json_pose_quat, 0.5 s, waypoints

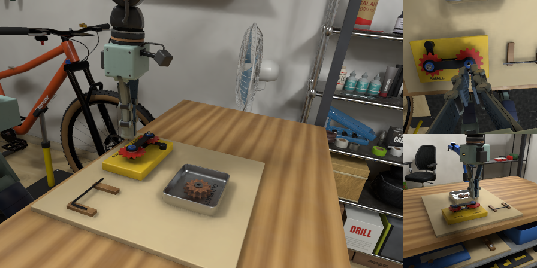R 508 92 110, 0 0 -100, 19 -98 0, 6. Base. Camera 825 -412 372, -26 88 -41, 94 33 10
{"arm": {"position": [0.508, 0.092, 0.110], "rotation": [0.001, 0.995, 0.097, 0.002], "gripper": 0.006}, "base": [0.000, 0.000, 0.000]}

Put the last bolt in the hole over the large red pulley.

{"arm": {"position": [0.514, 0.092, 0.092], "rotation": [0.000, 0.996, 0.091, 0.000], "gripper": 0.000}}
